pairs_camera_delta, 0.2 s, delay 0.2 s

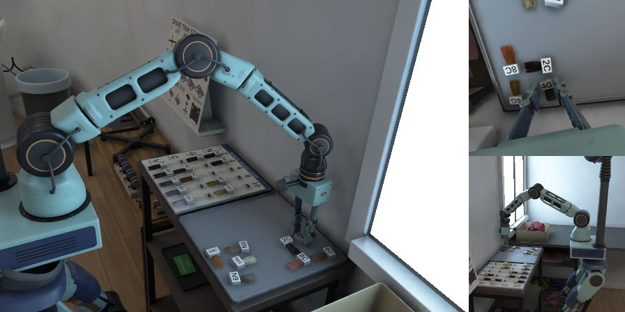R 184 207 1154, -5 87 48, -59 -42 69, 31. Base. Camera 760, 5 -87 -48

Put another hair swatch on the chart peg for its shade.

position x=-10 y=-36 z=-3 rotation rx=+0.4 ry=-6.4 rz=-3.5 grip=-31 | base forward=+0 left=+0 turn_left=+0.0
